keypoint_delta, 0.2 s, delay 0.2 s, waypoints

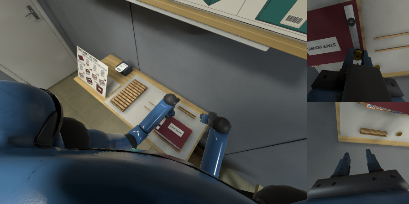R 331 679 283, 16 84 52, -96 0 28, 44. L 93 769 331, 0 100 0, -51 0 86, 25. Base. Head 17 60. Camera 887, 0 86 50, 100 0 0

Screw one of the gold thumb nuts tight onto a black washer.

R500500500 L500505500513500479488500522 B500499500
